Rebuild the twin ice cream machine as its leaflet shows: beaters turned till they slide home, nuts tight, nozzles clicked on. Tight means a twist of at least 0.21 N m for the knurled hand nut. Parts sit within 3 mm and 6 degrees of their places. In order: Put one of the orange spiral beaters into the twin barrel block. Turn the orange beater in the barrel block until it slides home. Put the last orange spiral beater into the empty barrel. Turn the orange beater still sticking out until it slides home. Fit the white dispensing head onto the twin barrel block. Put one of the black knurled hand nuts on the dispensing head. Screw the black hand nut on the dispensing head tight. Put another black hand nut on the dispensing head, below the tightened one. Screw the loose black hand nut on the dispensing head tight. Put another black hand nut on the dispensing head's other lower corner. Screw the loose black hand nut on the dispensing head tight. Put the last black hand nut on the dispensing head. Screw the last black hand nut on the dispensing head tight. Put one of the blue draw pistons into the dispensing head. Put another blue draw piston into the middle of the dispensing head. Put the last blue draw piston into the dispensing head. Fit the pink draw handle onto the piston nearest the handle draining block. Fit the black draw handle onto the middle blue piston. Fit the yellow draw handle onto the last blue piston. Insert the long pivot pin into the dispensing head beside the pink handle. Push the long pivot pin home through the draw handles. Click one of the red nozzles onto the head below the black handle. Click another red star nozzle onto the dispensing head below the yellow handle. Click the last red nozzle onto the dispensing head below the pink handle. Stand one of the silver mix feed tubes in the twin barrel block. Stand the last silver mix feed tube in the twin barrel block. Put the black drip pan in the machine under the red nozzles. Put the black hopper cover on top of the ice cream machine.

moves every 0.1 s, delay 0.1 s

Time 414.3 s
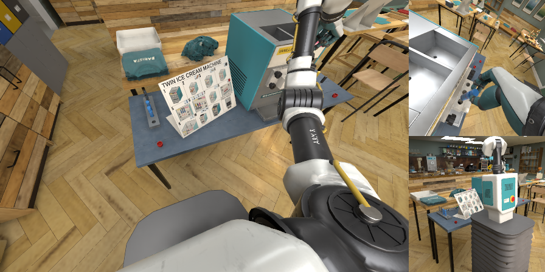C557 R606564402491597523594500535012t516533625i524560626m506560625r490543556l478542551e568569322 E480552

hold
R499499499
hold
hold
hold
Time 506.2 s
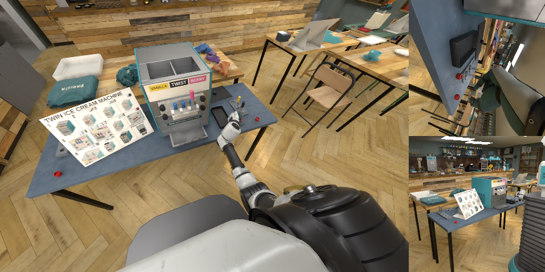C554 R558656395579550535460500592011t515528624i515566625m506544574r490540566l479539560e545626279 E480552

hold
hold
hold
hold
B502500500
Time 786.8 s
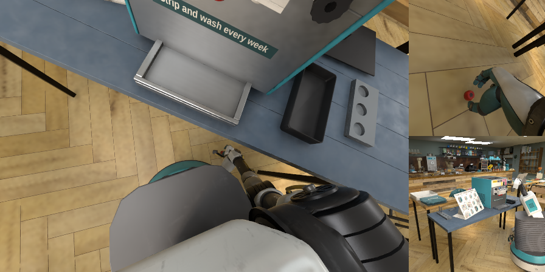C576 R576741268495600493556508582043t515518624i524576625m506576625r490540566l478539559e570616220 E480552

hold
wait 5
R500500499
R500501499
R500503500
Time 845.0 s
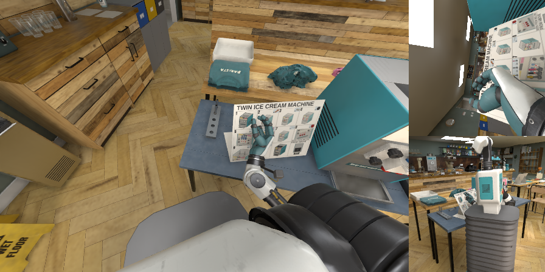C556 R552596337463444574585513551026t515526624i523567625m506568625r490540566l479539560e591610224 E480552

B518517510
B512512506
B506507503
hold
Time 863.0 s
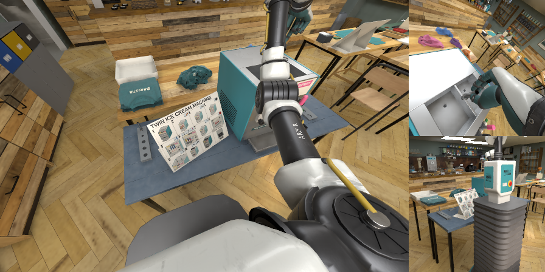C554 R578551411497599513569493572005t516536624i523556625m507557625r490543556l478542551e548560331 E480552

B497485491
B498490494
B499495497
Ri499493498
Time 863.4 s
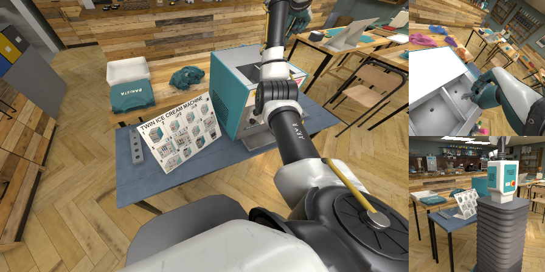C554 R577551411497599513569493572005t516536624i523556625m507557625r490543556l478542551e548560331 E480552

hold
hold
hold
hold
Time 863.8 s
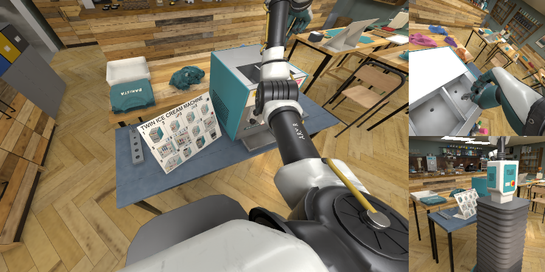C554 R578551411497599513569493572005t516536624i524556626m507557625r490543556l478542551e550560332 E480552

R503507502501497500500
R504516506503493500500
R509529511505488500500
R513537515506485500500
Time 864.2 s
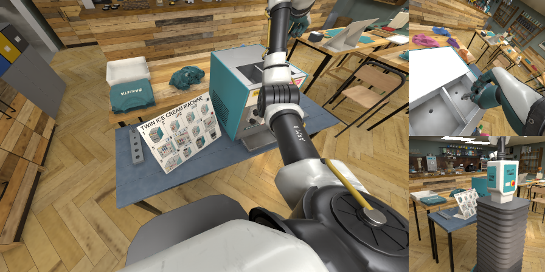C554 R580557414496599516562490578005t516536624i524556626m507557626r490543556l478542551e554566330 E480552

R515543517506484500500
R514542517507484500500
R510534514506486500500
R507524509505490500500
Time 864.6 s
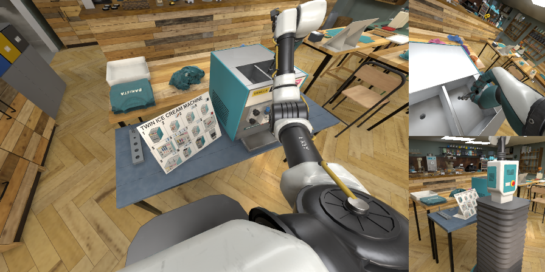C554 R585574422492597522545484588005t516536624i524556626m507557626r490543556l478542551e564576324 E480552

R503512504503494500500
hold
hold
hold
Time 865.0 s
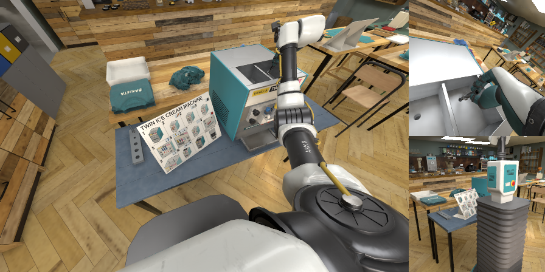C554 R586578423490597524540482590005t516536624i524556626m507557626r490543556l478542551e567578322 E480552

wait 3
R499498499
R498499499
R497501499501500500500
R497503498502501499500
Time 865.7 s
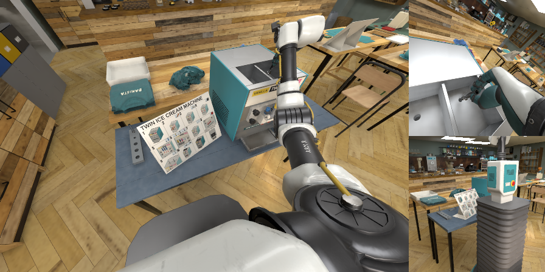C554 R586578424491597524540481590005t516536624i524556626m507557626r490543556l478542551e567578322 E480552

R497503498502501499500
R497503498502500499500
R497503499502500499500
R498503499
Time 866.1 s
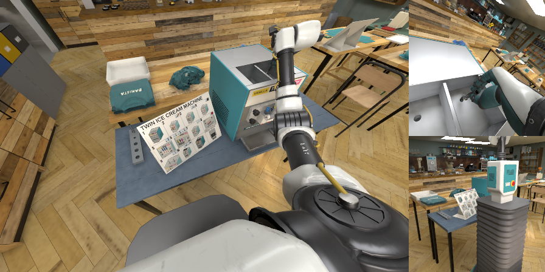C554 R585580424492596527540478589005t516536624i524556626m507557626r490543556l478542551e567581321 E480552

R498503499
R499503498
R499503498t499512496
R500502498
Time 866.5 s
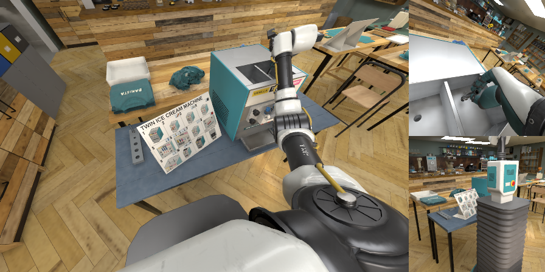C554 R585582424492596527541478589005t516536624i524556626m507557626r490543556l478542551e568583320 E480552

R499502498
R499501498
R499497499
hold
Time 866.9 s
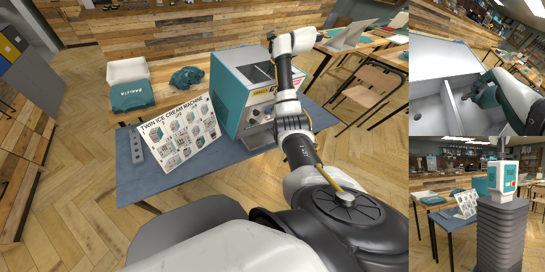C553 R585583424492596527541478589005t515536624i524555626m507558626r490543556l478542551e568583320 E480552

hold
R499498498
hold
hold
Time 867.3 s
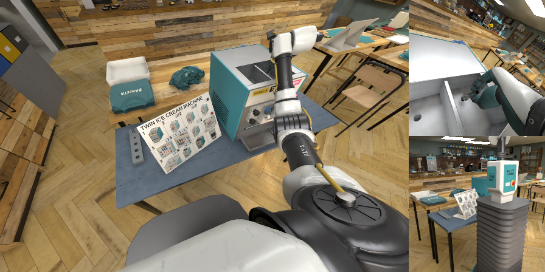C554 R585583424492596527541478589005t515537624i524555626m507558626r490543556l478542551e568583320 E480552

R500498497t501512497i499494498m499493497
R500498497499500500500
R499497502495500498500
R496496508490500496500
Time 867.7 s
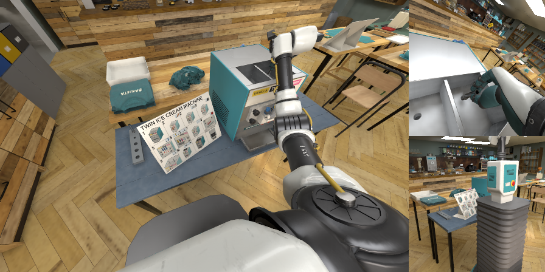C554 R585583424493597525540480589005t515537625i524555626m506558626r490543556l478542551e566582321 E480552

R493497511488500495500
R493498511488500494500
R495499509489500495500
R495500507490500496500
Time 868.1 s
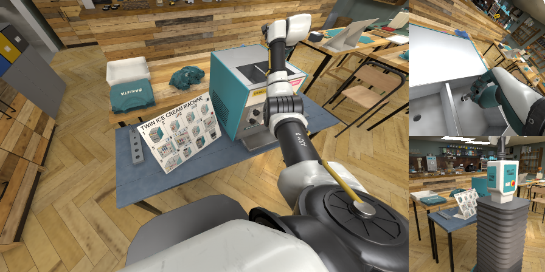C554 R584582428499600509539492592005t515537625i524555626m506558626r490543556l478542551e555566330 E480552

R497501503494500497500
R498501500
hold
Rt502512496
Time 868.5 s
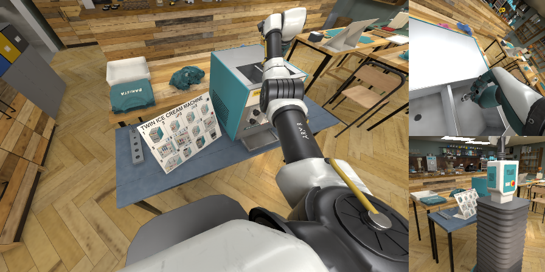C554 R583582429502600504539496592005t515537625i524555626m506558626r490543556l478542551e552559332 E480552

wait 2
R499503498
R499505498
R500507498
R500509498
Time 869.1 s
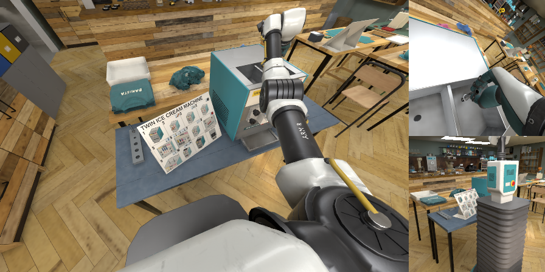C553 R583582429502600504539495592004t515537624i524555626m506558626r490543556l478542551e552560332 E480552

R500498498
hold
hold
hold
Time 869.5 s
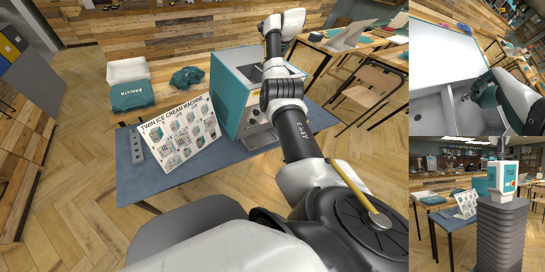C554 R583582429502600503539496592004t516537625i524555626m506557625r490543556l478542551e552559331 E480552

hold
hold
R499496497
R500494497
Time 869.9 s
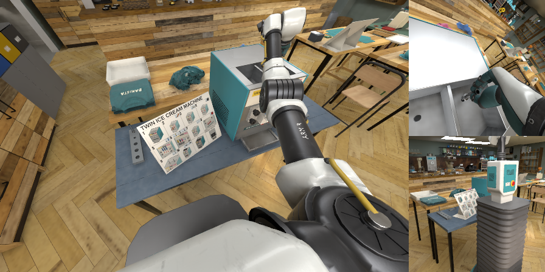C554 R583582429502600504539496592004t516537625i524555626m506557625r490543556l478542551e552559331 E480552

R500491497
R500490496502500501500
R501491492506500502500
R503494488510500504500
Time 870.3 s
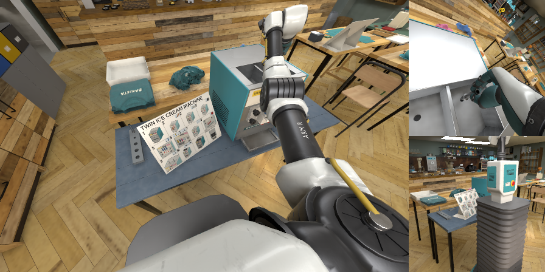C554 R583579429501600505539495592004t516537625i524555626m506557625r490543556l478542551e553562330 E480552

R505496485512501505500
R504496485513500505500
R503497487512500505500
R501497490509500504500
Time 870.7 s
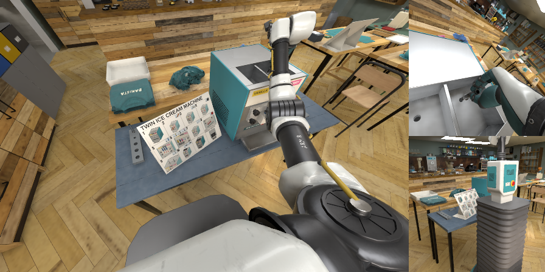C554 R585579424496598522540482590004t516537625i524555626m506557625r490543556l478542551e564578323 E480552

R500497494505500502500
hold
hold
R499498498
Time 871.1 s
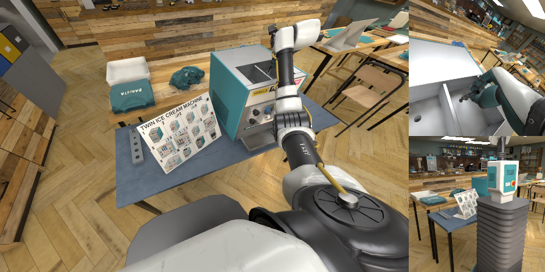C554 R585578423493596528541477588004t516537625i524555626m506557625r490543556l478542551e567581321 E480552

hold
hold
hold
Rt500511496
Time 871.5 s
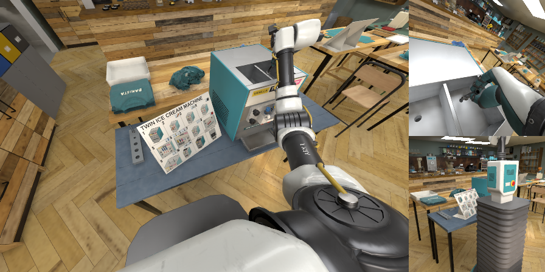C554 R585578423493596528541478588004t516537625i524555626m506557625r490543556l478542551e567581321 E480552

hold
hold
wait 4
R499500499
R499502499501500501500
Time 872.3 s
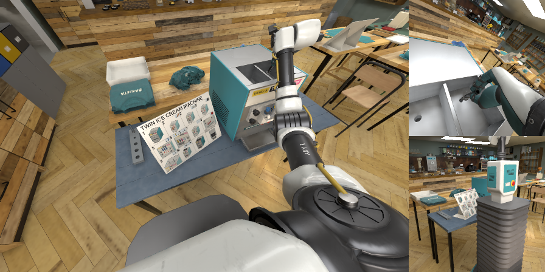C554 R585578423493596528541478588004t516537624i524555626m506557625r490543556l478542551e567581321 E480552

R499503499
R500503500
R499503500501499500500
R499504499
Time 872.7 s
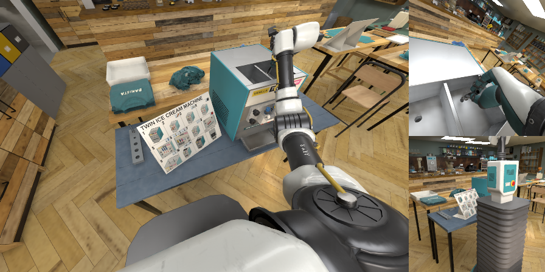C554 R585580424492596528541477588004t516537624i524555626m506557625r490543556l478542551e568582320 E480552

R499503499
R500503499t499511496m500494497
R499503499
R499503498
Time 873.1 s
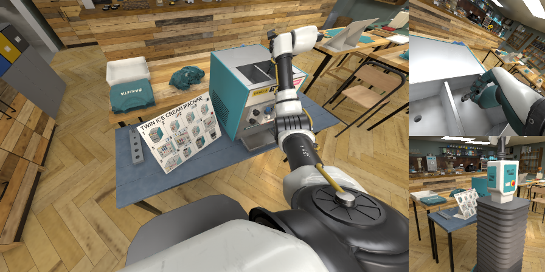C554 R585583424492595529540477589004t516537624i524555626m506557625r490543556l478542551e568583319 E480552

R499502498
R499502498
R499497498
R499497499
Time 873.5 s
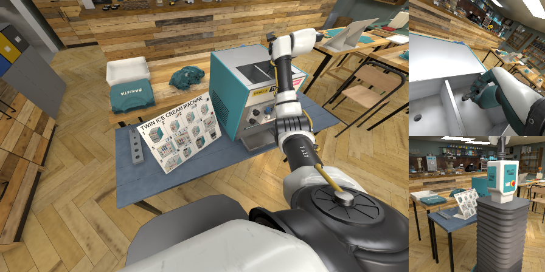C553 R585584424492595529540476588004t516537624i524555626m506557625r490543556l478542551e568584319 E480552

hold
hold
hold
hold
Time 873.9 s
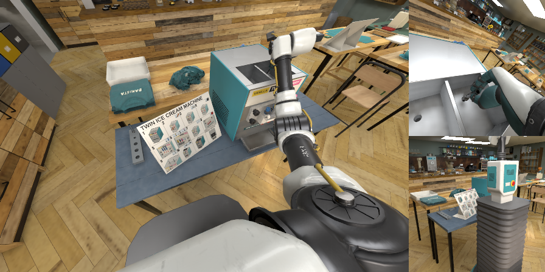C554 R585584424492595529540477589004t516537624i524555626m506557625r490543556l478542551e568584319 E480552

R500497497
R501497496
R501497495
hold
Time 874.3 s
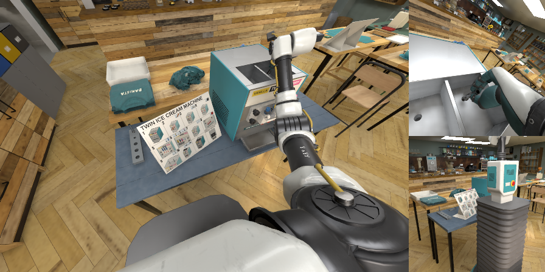C554 R585583423492595529540477589004t516537624i524555626m506557625r490543556l478542551e569584319 E480552

R499497501495500498500
R496496507490500496500
R493496511487500495500
R493497510488500495500
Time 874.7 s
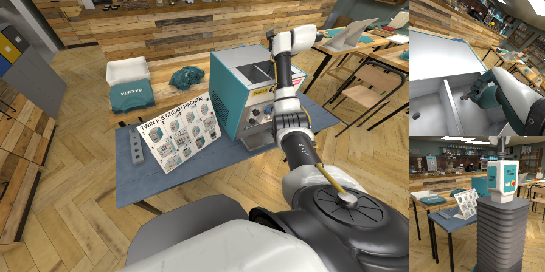C554 R585583425495598520540483590004t516537624i524555626m506557625r490543556l478542551e561577325 E480552

R495497508489500495500
R496498506491500496500
R496497503495500497500
hold
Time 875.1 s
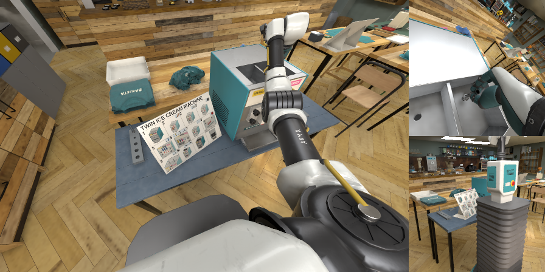C554 R583583428500600506539495592004t516537624i524555626m506557625r490543556l478542551e554563330 E480552

hold
hold
R500498497500500500500
hold
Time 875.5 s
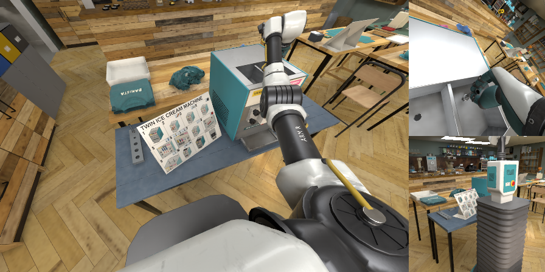C554 R583583428501600506539494592004t516537624i524555626m506557625r490543556l478542551e553563330 E480552

R499499498
R499501498
R499502498
R499503497
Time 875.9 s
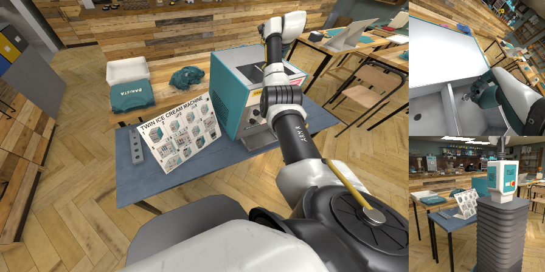C554 R583584428501600505539495592004t516537624i524555626m506557625r490543556l478542551e553564330 E480552

R499503498
R499504498
R499504498
R499504497
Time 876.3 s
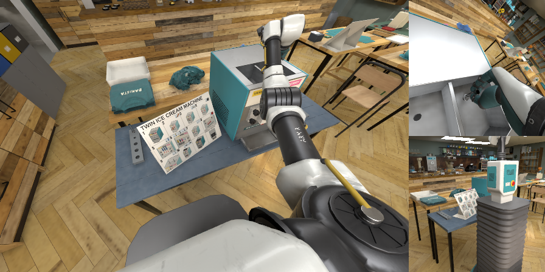C554 R583586428501600505539495592004t516537624i524555626m506557625r490543556l478542551e554566330 E480552

R499503497
R499503498
R499502498
R499502498
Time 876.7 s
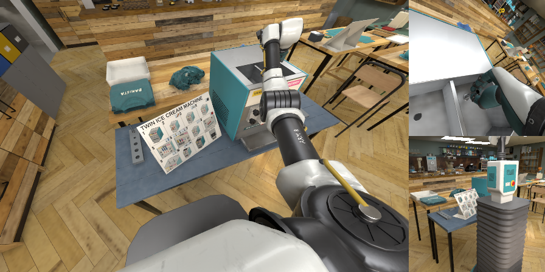C554 R583588428501600506539494592004t516537624i524555626m506557625r490543556l478542551e554567329 E480552

hold
R499498498500500500500
hold
hold
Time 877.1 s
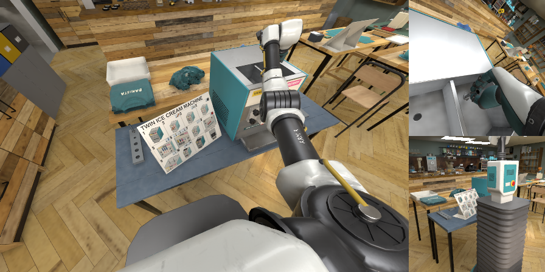C554 R583588428501600506539494592004t516537624i524555626m506557625r490543556l478542551e554567330 E480552

hold
hold
hold
hold
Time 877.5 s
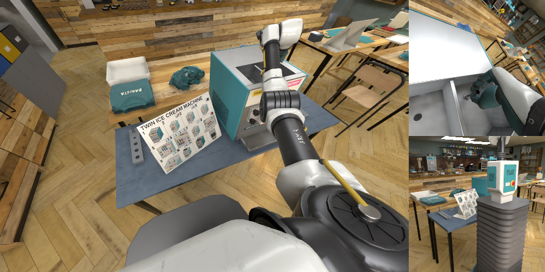C554 R583588428501600506539494592004t516537624i524555626m506557625r490543556l478542551e554567330 E480552

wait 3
R499499498t500506498i499497499m500497499
Rt500500499i500499500m500499500
Rt500498500i500502500m500502500
Rt500496500i500504500m500505500
R499498498t500491500i501513500m500511500r500499502l500499501
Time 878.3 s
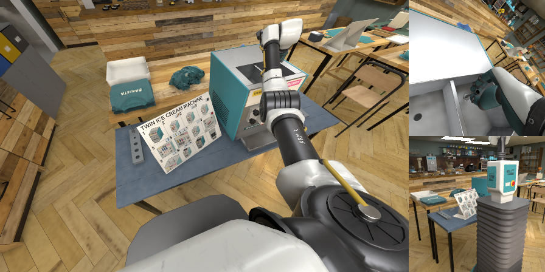C554 R583588428501600506539494592009t516534624i524557626m506560625r490543556l478542551e554567330 E480552

R499496498t500491500i499513499m500511500r500496504l501498505
R500491497t500495500i499508500m500505500r500499505l500499503
R499486497500500500500i499502500r500499503l501499505
R499477497m500498500r500501504l501499504
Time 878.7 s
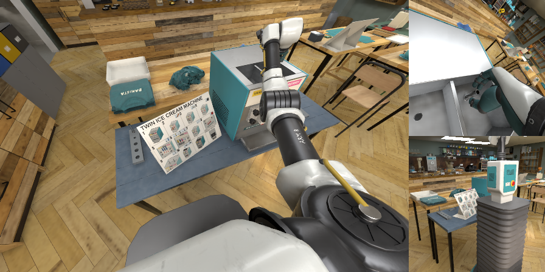C554 R583586428501600505539495592027t516526624i524568625m506568625r490541561l478540555e554566330 E480552

R499469497i500499500
R499459497t499500500r500501503l500499502
R499453497r500500502l500500502
R499456497
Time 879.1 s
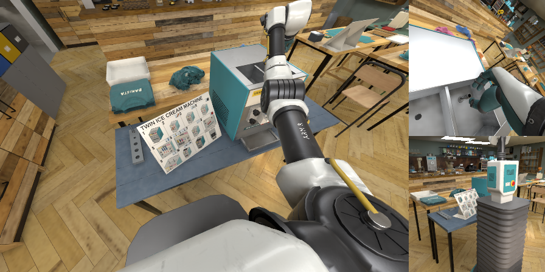C554 R583572428501600505539495592026t515526624i524567625m506567625r490541564l479539559e552555332 E480552

R499465497r500499501
R498480497r500499501
hold
hold
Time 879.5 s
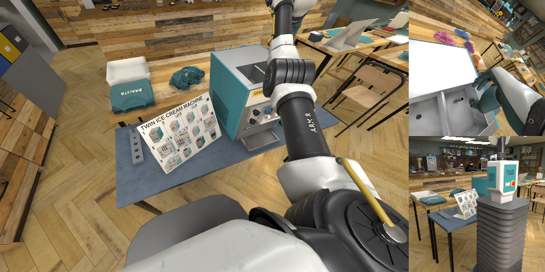C554 R583563428501600505539495592026t515526624i524567625m506567625r490540566l479539560e551546332 E480552

R500498498
hold
hold
hold
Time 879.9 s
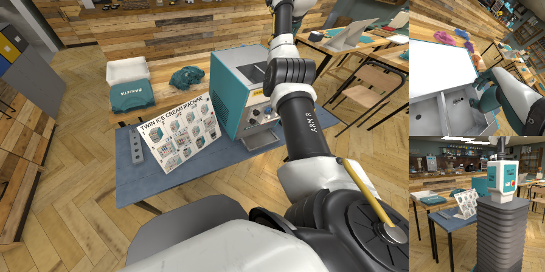C554 R583563428501600505539495592026t515526624i524567625m506567625r490540566l479539560e551546332 E480552

hold
hold
R499499496
hold
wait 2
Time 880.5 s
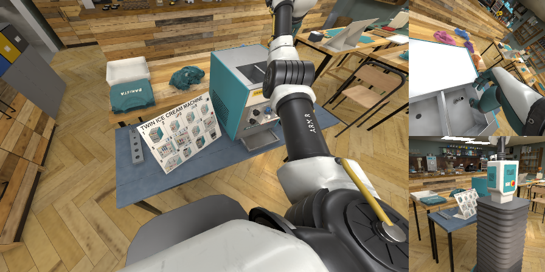C554 R583563428501600505539495592026t515526624i524567625m506567625r490540566l479539560e551547332 E480552

hold
B501506505
B503516513
B506528523
B508539531
